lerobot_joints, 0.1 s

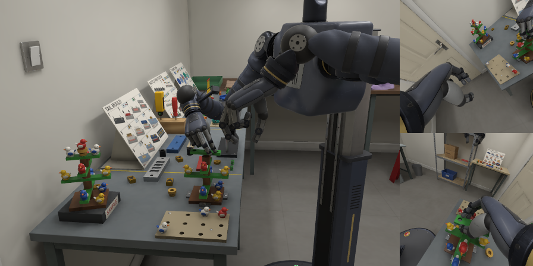R joints 22 28 -29 116 76 -82 -12, 379 -39 976, -33 28 -90, 39 91 14, 18, tips 15 28 125, 23 59 125, 6 63 125, -10 43 56, -22 42 51. L joints 86 89 -74 131 88 -63 17, 419 300 1132, 0 0 -100, -89 46 0, 28, tips 15 -25 124, 23 -68 126, 6 -69 126, -10 -40 66, -21 -39 59. Torso joints 772. Base. Camera 717 947 1374, -28 -91 -31, -95 30 -3
{"right_j1.pos": 21.6, "right_j2.pos": 27.9, "right_j3.pos": -28.9, "right_j4.pos": 115.7, "right_j5.pos": 76.1, "right_j6.pos": -81.8, "right_j7.pos": -11.6, "right_grip.pos": 19, "right_thumb_x.pos": 15.2, "right_thumb_y.pos": 28.1, "right_thumb_z.pos": 124.5, "right_index_x.pos": 22.9, "right_index_y.pos": 59.2, "right_index_z.pos": 124.8, "right_middle_x.pos": 6.0, "right_middle_y.pos": 63.2, "right_middle_z.pos": 125.2, "right_ring_x.pos": -10.0, "right_ring_y.pos": 43.1, "right_ring_z.pos": 55.8, "right_little_x.pos": -21.8, "right_little_y.pos": 41.6, "right_little_z.pos": 51.1, "left_j1.pos": 86.1, "left_j2.pos": 89.1, "left_j3.pos": -74.2, "left_j4.pos": 131.0, "left_j5.pos": 88.2, "left_j6.pos": -63.3, "left_j7.pos": 16.6, "left_grip.pos": 29, "left_thumb_x.pos": 14.6, "left_thumb_y.pos": -25.4, "left_thumb_z.pos": 124.2, "left_index_x.pos": 23.4, "left_index_y.pos": -68.4, "left_index_z.pos": 125.9, "left_middle_x.pos": 6.4, "left_middle_y.pos": -68.7, "left_middle_z.pos": 125.8, "left_ring_x.pos": -9.5, "left_ring_y.pos": -40.0, "left_ring_z.pos": 66.0, "left_little_x.pos": -20.9, "left_little_y.pos": -39.5, "left_little_z.pos": 59.1, "t1.pos": 771.5, "forward.pos": 0.0, "left.pos": 0.0, "turn_left.pos": 0.0}

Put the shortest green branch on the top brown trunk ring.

{"right_j1.pos": 21.5, "right_j2.pos": 27.5, "right_j3.pos": -28.0, "right_j4.pos": 112.8, "right_j5.pos": 80.3, "right_j6.pos": -82.3, "right_j7.pos": -13.3, "right_grip.pos": 3, "right_thumb_x.pos": 13.6, "right_thumb_y.pos": 43.4, "right_thumb_z.pos": 120.4, "right_index_x.pos": 22.6, "right_index_y.pos": 57.3, "right_index_z.pos": 124.3, "right_middle_x.pos": 5.4, "right_middle_y.pos": 50.8, "right_middle_z.pos": 119.6, "right_ring_x.pos": -10.1, "right_ring_y.pos": 43.4, "right_ring_z.pos": 55.6, "right_little_x.pos": -21.4, "right_little_y.pos": 41.6, "right_little_z.pos": 51.0, "left_j1.pos": 86.1, "left_j2.pos": 89.1, "left_j3.pos": -74.2, "left_j4.pos": 131.0, "left_j5.pos": 88.2, "left_j6.pos": -63.3, "left_j7.pos": 16.6, "left_grip.pos": 29, "left_thumb_x.pos": 14.8, "left_thumb_y.pos": -24.8, "left_thumb_z.pos": 124.2, "left_index_x.pos": 23.4, "left_index_y.pos": -68.4, "left_index_z.pos": 125.9, "left_middle_x.pos": 6.4, "left_middle_y.pos": -68.7, "left_middle_z.pos": 125.7, "left_ring_x.pos": -9.6, "left_ring_y.pos": -39.9, "left_ring_z.pos": 66.0, "left_little_x.pos": -20.7, "left_little_y.pos": -39.5, "left_little_z.pos": 59.2, "t1.pos": 771.5, "forward.pos": -0.1, "left.pos": 0.0, "turn_left.pos": 0.0}
